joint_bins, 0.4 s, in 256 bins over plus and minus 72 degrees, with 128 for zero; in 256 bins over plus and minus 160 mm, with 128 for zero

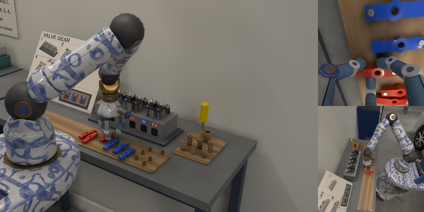R joints 50 53 60 127 -70 47 -85, 421 -3 15, 0 0 -100, -80 60 0, 23, tips 0 -19 147, 17 9 147, -18 10 147. Torso joints 554. Base. Camera -567 -798 737, 78 46 -43, 52 -85 4

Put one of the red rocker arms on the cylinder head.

132 123 135 128 136 132 122 13 128 129 128 128 128 128 129 128 128 128 128 128 128
